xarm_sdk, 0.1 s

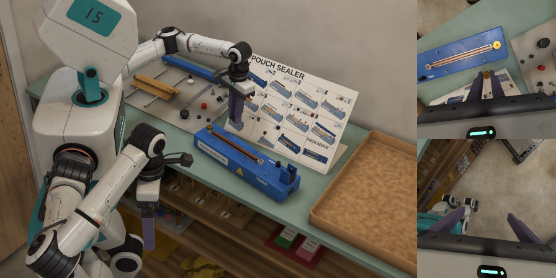R 260 -340 265, 0 0 -100, 0 -100 0, 128. L 498 289 118, 0 0 -100, -60 80 0, 20. Base. Camera 362 -1222 1250, 2 77 -63, 100 0 3
right.set_servo_cartesian([260.5, -339.7, 265.1, 180.0, 0.0, 0.0])
right.set_gripper_position(850)
left.set_servo_cartesian([498.2, 289.2, 117.9, -179.8, 0.0, -143.0])
left.set_gripper_position(135)
base.move(0.0, 0.0, 0.0)

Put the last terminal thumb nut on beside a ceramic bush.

right.set_servo_cartesian([260.5, -339.9, 265.0, 180.0, 0.0, 0.0])
left.set_servo_cartesian([511.2, 261.8, 119.7, -179.8, -0.1, -134.0])
left.set_gripper_position(91)
